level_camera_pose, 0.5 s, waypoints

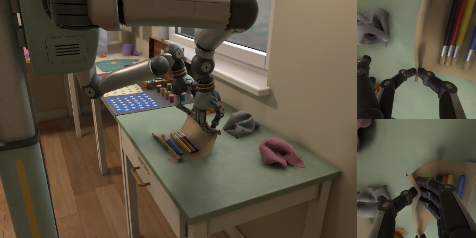R 111 477 1050, 15 99 7, -91 17 -39, 0, tips 0 -6 143, 23 7 145, 0 11 146, -23 7 145. L 45 475 1209, 28 96 -3, -87 24 -44, 0, tips 0 11 144, 23 -90 138, 0 -7 145, -23 -90 138. Base. Camera 1327, 0 39 92, 100 1 0
R528619512515599507409517461000t500500500i500500500m500500500r500500500 L511619552528596497413524456000t500500500i500500500m500500500r500500500 B500500500

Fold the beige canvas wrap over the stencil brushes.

R533626515507600504408508461000t500503499m500497499 L517626555519598492411514457000t500498499m500502499
